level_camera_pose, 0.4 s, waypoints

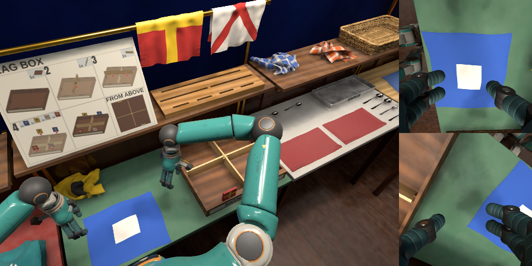R -87 823 563, -1 100 -1, -44 -1 -90, 49, tips 0 -34 145, 12 33 146, -12 33 147. L -382 811 374, 14 99 9, -42 -3 91, 50, tips 0 34 146, 12 -33 146, -12 -33 146. Base. Camera 1795, 1 71 70, 100 -2 0
R478706391499600499456499410049t500500500i500500500m500500500 L405703344514599509458497591050t500500500i500500500m500500500 B500500500

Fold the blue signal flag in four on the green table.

R469708388499600499501499400050 L399706347507600506455498589050
